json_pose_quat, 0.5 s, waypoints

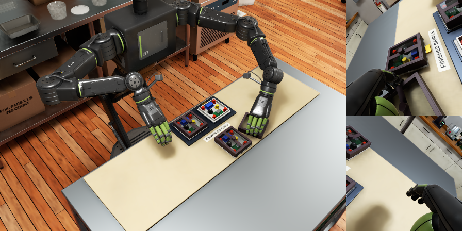R 433 -250 126, 0 0 -100, 100 1 0, 96, tips 15 -20 119, 21 113 119, 4 114 121, -13 114 118, -28 109 99. L 605 141 37, 0 0 -100, -37 93 0, 96, tips 15 12 123, 21 -106 124, 4 -106 125, -12 -106 121, -28 -100 105. Base. Camera 1146 -780 1122, -53 45 -72, 65 76 0
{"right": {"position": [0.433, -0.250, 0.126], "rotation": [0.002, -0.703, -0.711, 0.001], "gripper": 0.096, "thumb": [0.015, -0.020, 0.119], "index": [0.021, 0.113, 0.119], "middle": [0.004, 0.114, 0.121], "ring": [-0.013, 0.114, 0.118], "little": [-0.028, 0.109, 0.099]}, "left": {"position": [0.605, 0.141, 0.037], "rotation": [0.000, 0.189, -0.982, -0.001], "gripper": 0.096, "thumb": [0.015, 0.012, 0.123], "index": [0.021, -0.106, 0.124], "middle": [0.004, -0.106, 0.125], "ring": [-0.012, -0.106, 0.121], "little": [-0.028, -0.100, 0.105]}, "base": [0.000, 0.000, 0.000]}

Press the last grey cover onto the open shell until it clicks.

{"right": {"position": [0.433, -0.248, 0.126], "rotation": [0.001, -0.704, -0.711, 0.002], "index": [0.021, 0.113, 0.120], "ring": [-0.013, 0.113, 0.118], "little": [-0.028, 0.112, 0.097]}, "left": {"position": [0.605, 0.142, 0.036], "rotation": [0.000, 0.189, -0.982, 0.000], "gripper": 0.088, "thumb": [0.015, -0.009, 0.127], "index": [0.021, -0.095, 0.127], "middle": [0.004, -0.098, 0.126], "ring": [-0.012, -0.102, 0.122]}}
